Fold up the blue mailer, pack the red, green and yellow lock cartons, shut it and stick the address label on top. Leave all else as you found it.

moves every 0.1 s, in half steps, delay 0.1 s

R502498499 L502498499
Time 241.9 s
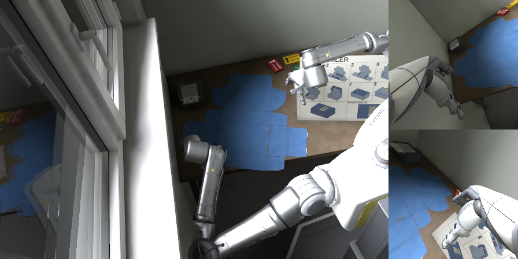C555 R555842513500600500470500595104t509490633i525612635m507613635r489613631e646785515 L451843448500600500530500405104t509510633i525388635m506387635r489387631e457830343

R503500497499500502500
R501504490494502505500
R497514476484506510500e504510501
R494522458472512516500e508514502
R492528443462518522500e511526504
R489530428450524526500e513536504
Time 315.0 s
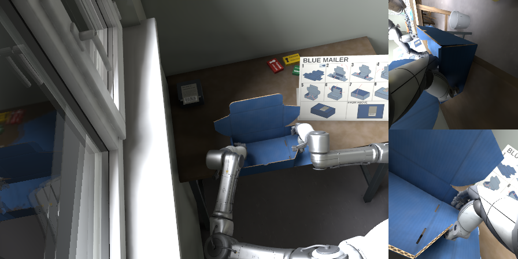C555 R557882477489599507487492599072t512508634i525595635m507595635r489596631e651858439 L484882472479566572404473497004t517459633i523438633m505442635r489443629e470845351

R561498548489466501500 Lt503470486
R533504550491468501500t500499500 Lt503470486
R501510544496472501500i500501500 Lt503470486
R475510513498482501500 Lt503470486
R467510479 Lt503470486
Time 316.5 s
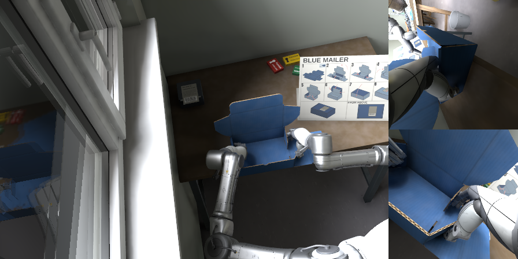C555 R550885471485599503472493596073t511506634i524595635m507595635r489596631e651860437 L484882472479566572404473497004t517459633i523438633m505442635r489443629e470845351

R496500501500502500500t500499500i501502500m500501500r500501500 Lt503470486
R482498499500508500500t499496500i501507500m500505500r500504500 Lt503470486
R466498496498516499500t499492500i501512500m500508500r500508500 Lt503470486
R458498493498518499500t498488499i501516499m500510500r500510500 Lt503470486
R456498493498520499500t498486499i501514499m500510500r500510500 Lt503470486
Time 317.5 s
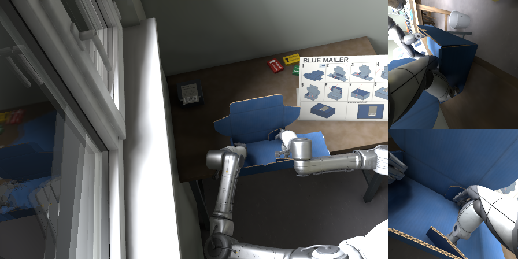C555 R536885470486599504494495600104t509489632i525613635m506609635r488610632e630858433 L484882472479566572404473497004t517459633i523438633m505442635r489443629e470846351

R473498498498508499500t500501500 Lt503470486
R485500500i501502499 Lt503470486
R494500498t500501500 Lt503470486
R502500494t500501501i501501500 Lt503470486
R501500490t500503501 Lt503470486
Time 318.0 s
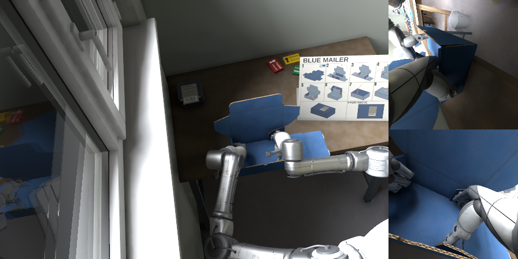C555 R530885469486599503499496600104t509491633i525613635m506610636r488610632e623856431 L484882472479566572404473497004t517459633i523438633m505442635r489443629e470845351

R502500486t500503501i501499500 Lt503470486
R507500485 Lt503470486
R530500497502498501500i500499500 Lt503470486
R557496511i499499500 Lt503470486
R578490518504498499500t499496499e573514522 Lt503470486
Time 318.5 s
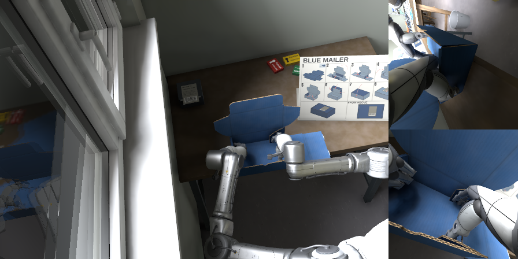C555 R534884467486599504499495600097t510497635i526611635m506610635r488610632e629859431 L484882472479566572404473497004t517459633i523438633m505442635r489443629e470845351

R585484516506498500500t500497499e577510522 Lt503470486
R588478513506498500500t500497499e581510516 Lt503470486
R585476509506500500500t500498500i500500501e574508512 Lt503470486
R556484507504500499500i500499501 Lt503470486
Lt503470486
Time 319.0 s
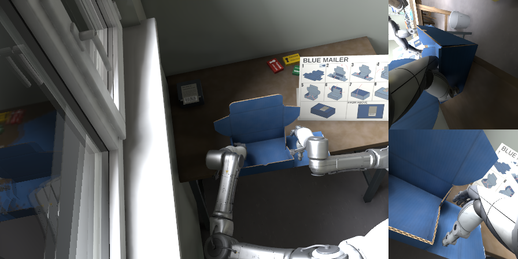C555 R554880470485598509497490599101t509493634i525611635m506610635r488610632e646862435 L484882472479566572404473497004t517460633i523438633m505442635r489443629e470845351

R502498501501500498500 Lt503470486
Lt503470486
R500500500 Lt503470486
Ri500501500 Lt503470486
R519494491502490499500t501503500i500497500m500496500r500496500 Lt503470486
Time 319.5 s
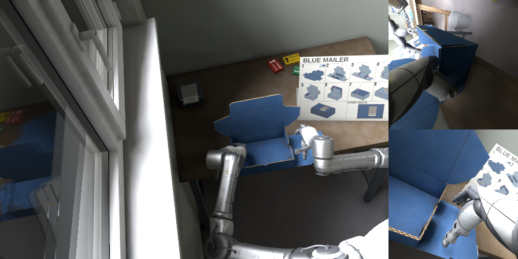C555 R557879471486598510497489599101t509493634i525610636m506610635r488610632e648862435 L484882472479566572404473497004t517460633i523438633m505442635r489443629e470845351

R547486477507476498500t501507500i500493500m500493500r500493500 Lt503470486
R566482468511466497500t501509500i500492500m500490500r500490500 Lt503470486
R571484465514462496500t502510500m500489500r500490500 Lt503470486
R562488467515460492500t502510500i500495499m500489500r500489500e596482509 Lt503470486
R549494469517458486500t502510500i500492499m500489500r500489500 Lt503470486
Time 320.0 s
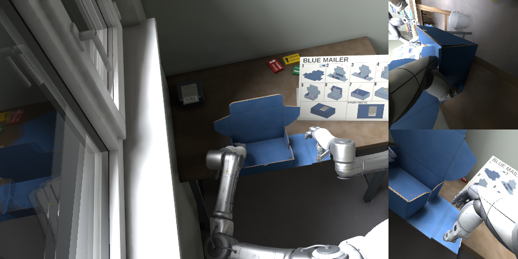C555 R570876464485598516472480594079t511504634i525601636m506598635r488598631e665862436 L484882472479566572404473497004t517460633i523438633m505442635r489443629e470845351

R533498475515462484500t502510500i500491500m500489500r500489500 Lt503470486
R522502482510470486500t502510500i500491500m500489500r500490500 Lt503470486
R515502484510474488500t501508500i500490500m500495500r500495500 Lt503470486
R513504485510476486500t500502500i500491500m500496500r500496500 Lt503470486
R512504483512474487500t500502500i500496500 Lt503470486
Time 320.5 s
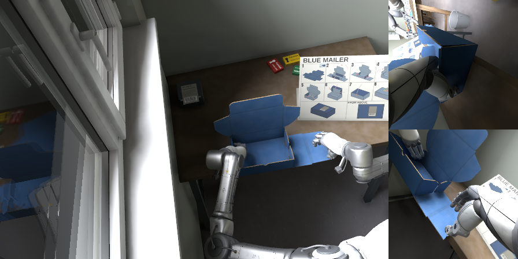C555 R578875459491596525443474578050t513519634i525586636m506583635r489584632e681857438 L484882472479566572404473497004t517460633i523438633m505442635r489443629e470846351

R514506483513472485500t500500499m500499500 Lt503470486
R514506483515470486500t500508499i500496499m500497499 Lt503470486
R512506483515470484500t500501500i500498500m501500500e528472511 Lt503470486
R512506483515470484500i500499500e524468511 Lt503470486
R512506483514470483500m500501500 Lt503470486
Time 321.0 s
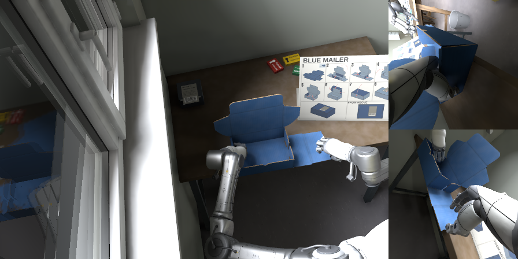C555 R581877455497593537422475557042t514522634i525581635m507581635r489582632e688851440 L484882472479566572404473497004t517460633i523438633m505442635r489443629e470846351

R512508483513470485500 Lt503470486
R512506483515470486500 Lt503470486
R512506483515472486500 Lt503470486
R511508485513474485500 Lt503470486
R511510485511474485500 Lt503470486
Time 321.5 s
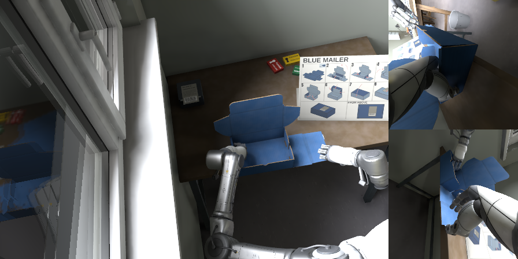C555 R585878451498587549407481530045t514520634i525581635m506581635r489582632e694845441 L484882472479566572404473497004t517460633i523438633m505442635r489443629e470845351

R510510486510476486500 Lt503470486
R510510488510478488500 Lt503470486
R510510488510480488500 Lt503470486
R510512488512480489500e511480505 Lt503470486
R509516486512478489500 Lt503470486
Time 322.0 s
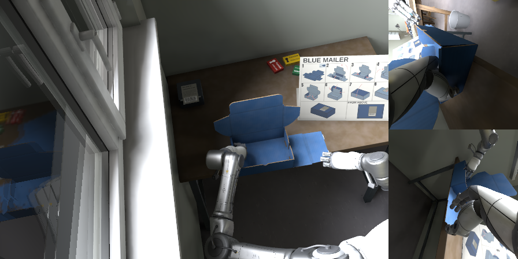C555 R588881447496581558401491506045t514520634i525581635m506581635r489582632e698839443 L484882472479566572404473497004t517460633i523438633m505442635r489443629e470845351

R510540488510476486500 Lt503470486
R509570490510476486500 Lt503470486
R506586508509482492500 Lt503470486
R501584530503492497500 Lt503470486
R497554543500498500500 Lt503470486
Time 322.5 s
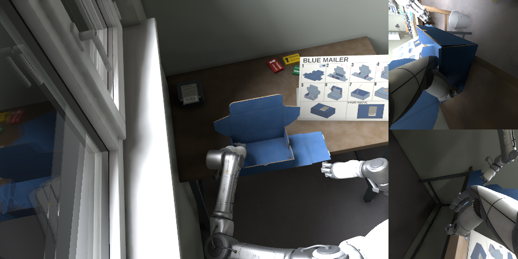C555 R589896447493576564401500489045t514520634i525581635m506581635r489582632e700842440 L484882472479566572404473497004t517460633i523438633m505442635r489443629e470846351

R496516547499498502500e502486507 Lt503470486
R500472535498496506500e513462512 Lt503470486
R502436520499492510500e524448511 Lt503470486
R497416510498490512500 Lt503470486
R488414507498490512500 Lt503470486
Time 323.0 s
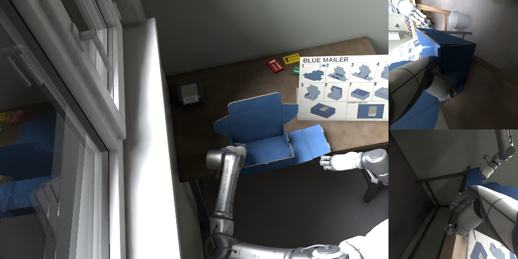C555 R589890456485576563402494484045t514520634i525581635m506581635r489582631e705834441 L484882472479566572404473496004t517460633i523438633m505442634r489443629e470845351

R475418507498492512500 Lt503470486
R465422506498492512500 Lt503470486i500511496
R452428506499490510500 Lt503469486
R445434510499490510500 Lt503469486
R436444512498490512500 Lt503469486
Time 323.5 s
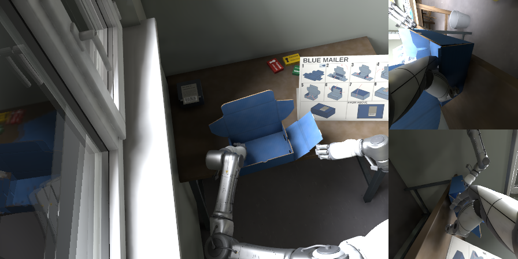C555 R578870458472575560404484476045t514520634i525581635m506581635r489581631e701824447 L484882472479566572404474496004t517460633i523437633m505443634r489443629e470846351

R429452512498492512500r499502500 Lt503469486
R423460512498492512500 Lt503469486
R419470511499490510500e437500522 Lt503470486
R422474522499492510500e437496520 Lt503470486
R428476536500494508500r501499500 Lt503470486
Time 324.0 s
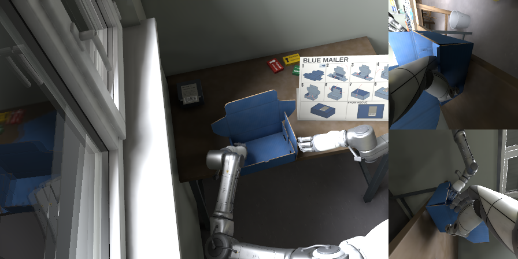C555 R560861461461573557408475469044t514520634i525581635m506580635r488583631e690822451 L484882472479566572404474496004t517460633i524437633m505443634r489443629e470846351

R435486549500494508500m500501501 Lt503470486
R441502557500494508500m500502501 Lt503470486
R446524559500494508500m500501500 Lt503470486
R452542554501492511500i500504501 Lt503470487
R467558538500496506500i501505501m500499500 Lt503470487
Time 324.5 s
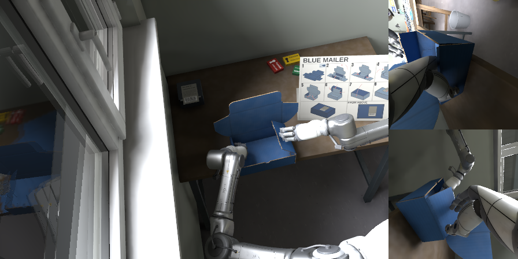C555 R543861474453570553412468464044t514520634i524578635m506582635r489582631e676823454 L485882472479566572404473497004t517459633i524437633m505442635r489443629e470846351

R484566518501502498500 Lt503470487
R494550505502506494500 Lt503471486
Lt503471486
R500506500t500502500 Lt503471486
R500504500500500500500 Lt503471486
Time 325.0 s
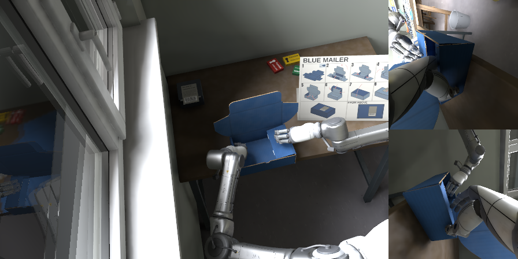C555 R540871478453570554412469464047t513519634i525584636m506581636r489582631e671833452 L485882472479566572404473497004t517459633i524437633m505442635r489443629e470846351

Ri500498499 Lt503471486
Rt500502500 Lt503471486
Ri500497499 Lt503471486
Lt503471486
R500506508501498496500t500501500m500496500r500496500 Lt503471486
R499516525503494490500i500496500m500495500r500495500 Lt503471486
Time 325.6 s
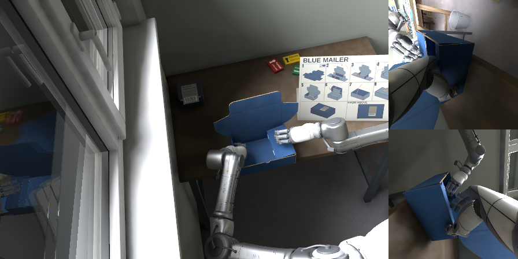C555 R540872478453570554412468464047t513519634i525583635m506581636r489582631e671833452 L485882472479566572404473497004t517459633i524437633m505442635r489443629e470846351

R499520529506498487500i500500501m500495500r500495500 Lt503471486
R499520516507506485500m500494500r500495500 Lt503471486
R501520502505514483500m500495500r500495500 Lt503471486
R501518498506516481500i500499500m500494500r500495500 Lt503471486
R500516500508516481500t500502500i500498500m500499500r500499500 Lt503471486
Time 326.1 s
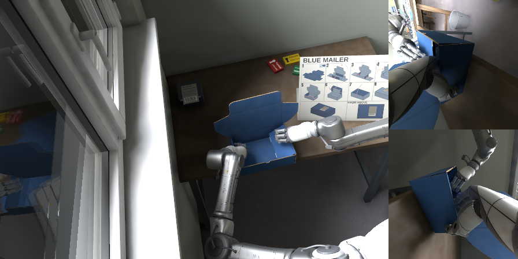C555 R541876482462572558408480466043t514520634i525585636m506573636r489574631e667827454 L485882472479566572404473497004t517459633i524437633m505442635r489443629e470846351

R500516500507514483500t501508499i500495499m500498499 Lt503471486
R502514501504512487500t501509499 Lt503471486
R504512501504512489500t500508499i500496499m500497499e478486504 Lt503471486
R503510503505510491500t500507499i499495499m500495499r500498500 Lt503471486
R503508505506506494500t500507498i499494499m500494499r500497500 Lt503471486
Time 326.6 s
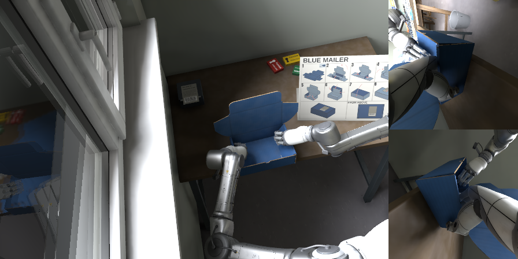C555 R542880483480573566403494477031t515528633i525580635m506572635r489573631e661824456 L484882472479566572404473497004t517459633i524437633m505442635r489443629e470846351

R505506506504504495500t500507499i500494500m500494499r500497500 Lt503471486
R506502506503504497500t500507499i500495500m500494499r500497500 Lt503471486
R505500506503504497500t500506499i500495500m500494499 Lt503471486
Rt500507498i499494499m500491498r500497500 Lt503471486
R501498502501502496500t500508497i499492498m500490497r500497500 Lt503471486
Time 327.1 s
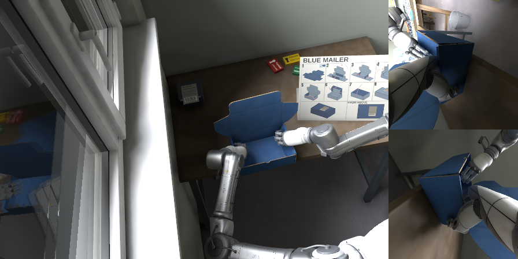C555 R543881484485571569402499481019t516536632i525574635m506569635r489568631e659823456 L484882472479566572404474497004t517459633i524437633m505442635r489443629e470846351

R501496502501504496500t500510497i499492498m500489497r500497500 Lt503471486
Rt500511497i500492498 Lt503471486
R502496501501504498500t500512496i500492498 Lt503471486
R502494501501504496500t500513496i500491498m499489496 Lt503471486
R501494502501504496500t500514495i499491498 Lt503471486
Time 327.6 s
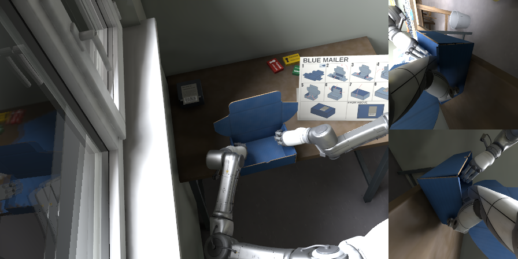C555 R543880484489571570401501483017t516537632i525572635m507568636r489565631e657822456 L484882472479566572404474497004t517459633i524436633m505442635r489443629e470846351

R503494503501504496500t501515495i499490498m500488496 Lt503471486
Rt501516494i499490497 Lt503471486
R503496503499504496500t501517494i499489497 Lt503471486
R503496503t501518493m499486495 Lt503471486
R503494503501504496500t501519492i499488496 Lt503471486
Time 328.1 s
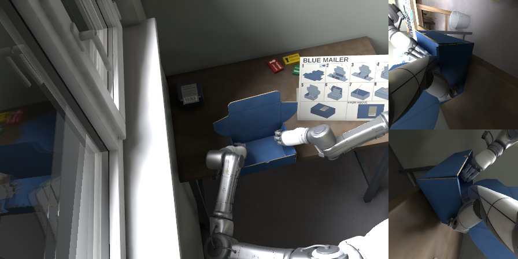C555 R542879483492571570401504485017t516537633i525572635m507569636r489565631e655820456 L484882472479566572404474497004t517459633i524436633m505442635r489443629e470846351

R504494501501504496500t501520492m499486494 Lt503471486
R503494503501506496500t501521491i498487496m499485494 Lt503471486
R503496503501506496500t502522491 Lt503471486
R505496504t502523490i498486496 Lt503471486
R505494504500502500500t502524490m499484494 Lt503471486
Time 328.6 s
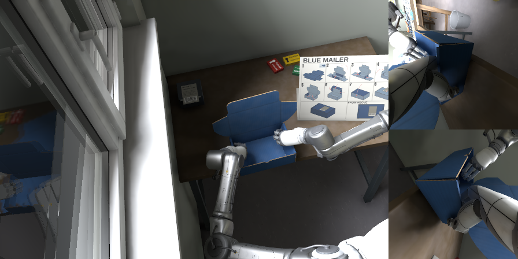C555 R542879483497570571401507488017t516537633i524571635m506569636r489565631e653818456 L484882472479566572404474497004t517459633i524436633m505442635r489443629e470846351

R505494504499502504500t502524489 Lt503471486
R505494504499502504500t502524489m500484493r500495498 Lt503471486
R505494504499502504500t502524489 Lt503471486
R505494504499502504500t502523490 Lt503471486
R508494502498502506500t502524490 Lt503471486
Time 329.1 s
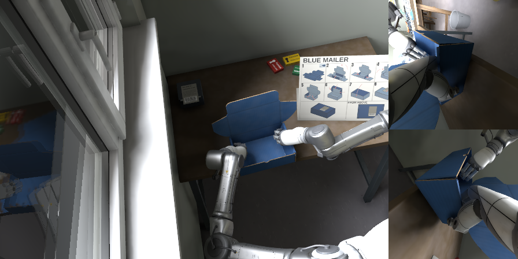C555 R542878483495571571401504488016t517538632i524571635m507569636r489565631e655819456 L484882472479566572404474497004t517459633i524436633m505442635r489443629e470846351

R508494502t502524490 Lt503471486
R507494504501502504500t502524490m498483493 Lt503471486
Rt501523490 Lt503471486
Rt501523490 Lt503471486
Rt501523490 Lt503471486
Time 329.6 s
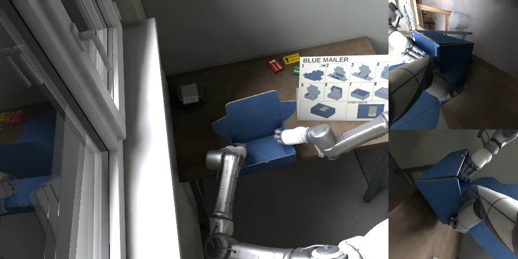C555 R542877483492571570401501488016t517538632i524571635m506568636r489565631e656821456 L484882472480566572404474497004t517459633i524436633m505442635r489443629e470846351

Rt501523490 Lt503471486
R505494504499504502500t501523490 Lt503471486
Rt501523490r500496499 Lt503471486
R507494504499502504500t501523490i499487496 Lt503471486
R506494506501502504500t501523490 Lt503471486
R506494506501502504500t501523490m500483492r500495498 Lt503471486
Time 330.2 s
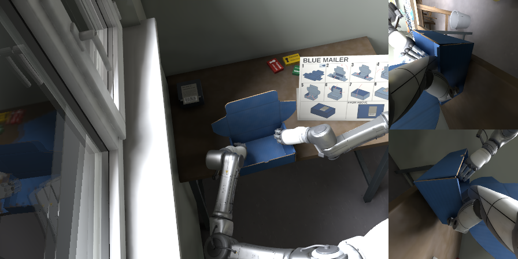C555 R542877483491571570401500488015t517538632i524571635m506568636r489566632e657821456 L484882472480566572404474497004t517459633i524436633m505442635r489443629e470846351

R507494504498502506500t501523490r500494498 Lt503471486
R507494504t501523490 Lt503471486
R507494504501504504500t501523490 Lt503471486
R505492504501504504500t501523490 Lt503471486
Rt501523490 Lt503471486
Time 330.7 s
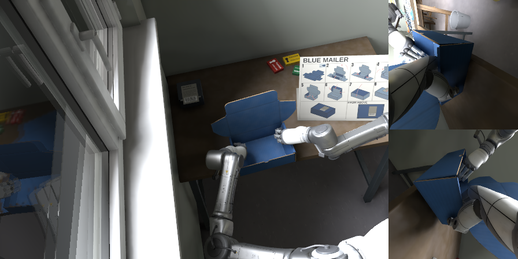C555 R542876483490571570401497489015t517538632i524570635m507568636r489566632e658823456 L484882472480566572403474497004t517459633i524436633m505442635r489443629e470846351

R506494506t501523490 Lt503471486
Rt501523490i499488496 Lt503471486
Rt501523490 Lt503471486
Rt501522490m499482492 Lt503471486
Rt501522490 Lt503471486
R507494504t501522490 Lt503471486
R507492504t501522490 Lt503471486
Rt501522490 Lt503471486
Rt501522491m498482491 Lt503471486
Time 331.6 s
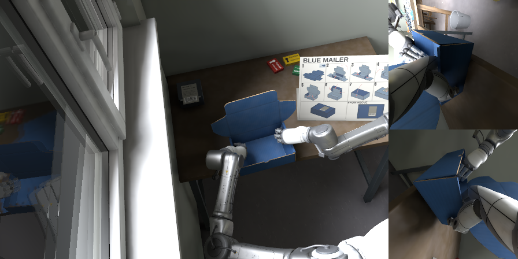C555 R542876483489571569401496489015t517538632i525570634m508568636r489566632e658823456 L484882472480566572403474497004t517459633i524436633m505442635r489443629e470846351

R506492506t501522491 Lt503471486
Rt501522491 Lt503471486
Rt501522491 Lt503471486
R507494504t501522491 Lt503471486
Rt501522491 Lt503471486
Rt501522491 Lt503471486
Rt501522491m498481491 Lt503471486
Rt501522491 Lt503471486
Rt501522491 Lt503471486
R506492506t501522491 Lt503471486
Rt501522491 Lt503471486
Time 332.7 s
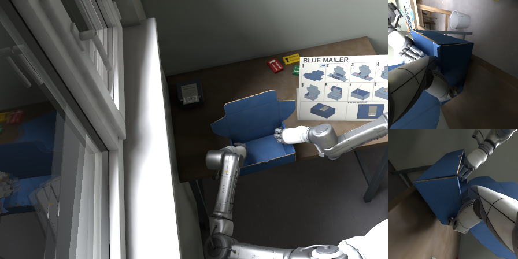C555 R542876483490571569401497489015t517538632i525570634m507568636r489566632e658822456 L484882472480566572403474497004t517459633i524436633m505442635r489443629e470846351

R507492504t501522491 Lt503471486
R507492504t501522491 Lt503471486
Rt501522491 Lt503471486
R506492506t501522491 Lt503471486
Rt501524490i499487496m499479490 Lt503471486
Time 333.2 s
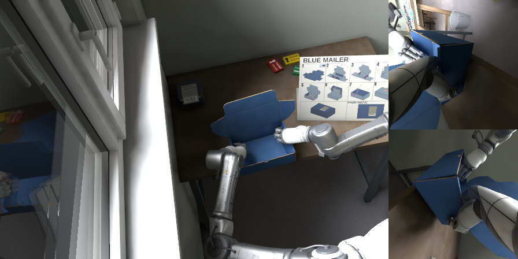C555 R542875483490571570401497489014t517539632i525569634m507568636r489567632e658822456 L484882472480566572403474497004t517459633i524436633m505442635r489443629e470846351

Rt501524490 Lt503471486
Rt501524491 Lt503471486
Rt501524491m497479490 Lt503471486
Rt501524490 Lt503471487
Rt501524490 Lt503471487
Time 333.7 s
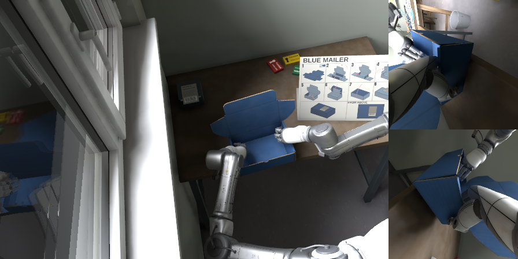C555 R542875483490571570401496489012t517539633i525568634m509567636r489567632e658822456 L484882472480566572403474497004t517459633i524436633m505442635r489443629e470846351

R505494504t501523490i498489497m497479490 Lt503471486
R505492504t501523490 Lt503470486
Rt501523490 Lt503470486
Rt501523490 Lt503470486
R507492504t501523490 Lt503470486
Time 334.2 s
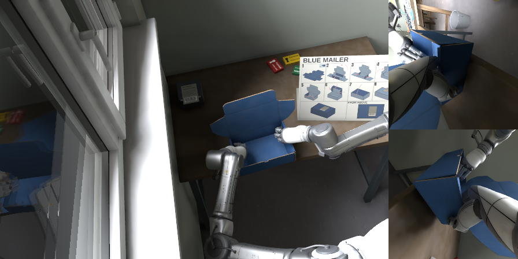C555 R542874483490571570401496489012t517539632i525567634m508567636r489566632e658821456 L484882472480566572403474496004t517459633i524436633m505442635r489443629e470846351

Rt501523490 Lt503470486
Rt501523490m497479489 Lt503470486
R505492504t501523490 Lt503470486
Rt501523490 Lt503470486
Rt501523490i499491497m500480490 Lt503470486
